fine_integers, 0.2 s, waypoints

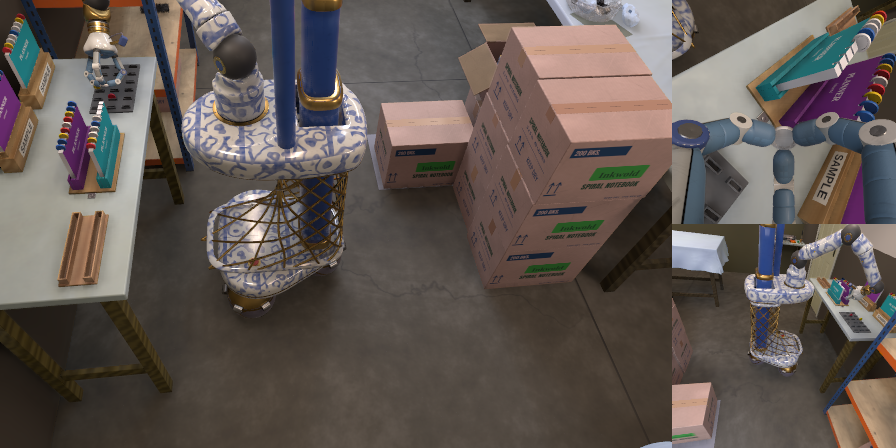R 457 -128 893, -1 77 -64, 87 32 38, 17, tips 0 -17 132, 15 8 132, -15 8 132. Base. Camera -10 1170 1915, -12 -58 -80, -99 13 6
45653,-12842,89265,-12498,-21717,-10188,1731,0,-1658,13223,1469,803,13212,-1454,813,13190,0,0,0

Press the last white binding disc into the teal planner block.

45757,-12274,88537,-12001,-20932,-11191,283,0,-1257,12949,1251,516,13014,-1144,534,12933,7,3,0
